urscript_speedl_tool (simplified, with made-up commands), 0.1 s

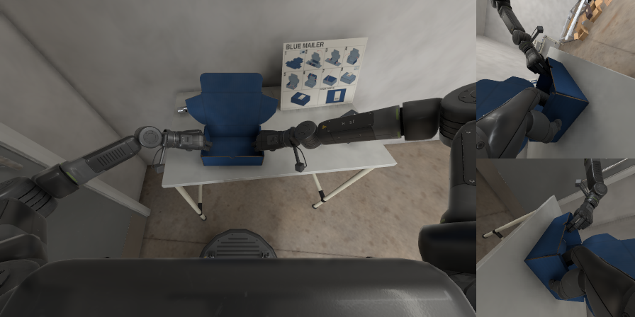R 98 549 405, -10 88 47, -99 -9 -5, 4, tips 14 38 124, 23 57 125, 6 57 125, -10 43 56, -22 41 51. L -146 543 403, 19 86 47, -98 19 5, 5, tips 14 -41 121, 24 -61 125, 8 -61 126, -10 -42 57, -22 -41 52. Base. Head 0 55. Camera 589, 0 84 54, 100 0 0

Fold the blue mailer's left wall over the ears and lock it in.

right: speedl(in_tool([0.000, 0.000, 0.000, 0.00, 0.00, 0.00]), a=5)
right: rq_move(255)
right: set_thumb([0.000, 0.000, 0.000])
right: set_index([0.000, 0.000, 0.000])
right: set_middle([0.000, 0.000, 0.000])
right: set_ring([0.000, 0.000, 0.000])
right: set_little([0.000, 0.000, 0.000])
left: speedl(in_tool([0.000, 0.000, 0.000, 0.00, 0.00, 0.00]), a=5)
left: rq_move(253)
left: set_thumb([0.000, 0.000, 0.000])
left: set_index([0.000, 0.000, 0.000])
left: set_middle([0.000, 0.000, 0.000])
left: set_ring([0.000, 0.000, 0.000])
left: set_little([0.000, 0.000, 0.000])
set_base([0.000, 0.000, 0.00])
set_head([0.00, 0.00])
